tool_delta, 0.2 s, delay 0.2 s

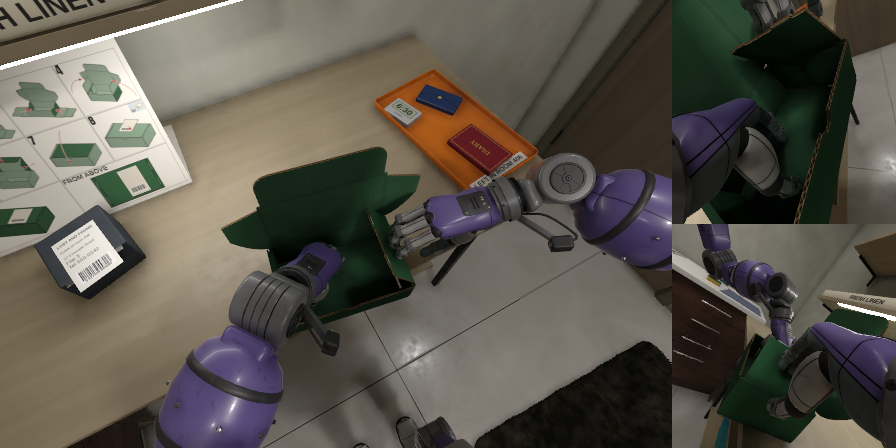R 118 500 219, -50 86 -11, -84 -51 -17, 43, tips 15 17 125, 22 74 125, 4 76 126, -12 76 122. L -31 582 190, -5 100 3, -46 0 -89, 51, tips 15 -14 125, 21 -81 125, 4 -79 125, -13 -80 121. Base. Camera 1500, -1 88 47, 100 1 0

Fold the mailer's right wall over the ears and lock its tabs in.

R495504535520503493502t500500500i499504500r500500500 L501502510500500500500t501499499i500498501m500500500r500500500 B500500500
